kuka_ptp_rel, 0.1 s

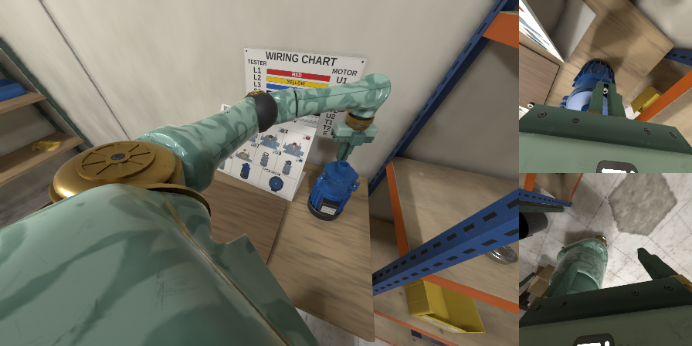R joints -10 43 -19 127 69 -114 81, 258 -288 -13, 0 -1 -100, -12 -99 1, 110. L joints 86 34 -74 66 118 -118 124, 591 273 215, 0 0 -100, 80 -59 0, 9. Torso joints 361. Base. Head 55 46. Camera 104 66 598, 40 57 -72, 82 -57 0

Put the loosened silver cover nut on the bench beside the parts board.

L: PTP_REL {A1 0.30, A2 0.10, A3 -0.49, A4 0.07, A5 0.22, A6 0.24, A7 3.21}
L: GRIP(0.1)
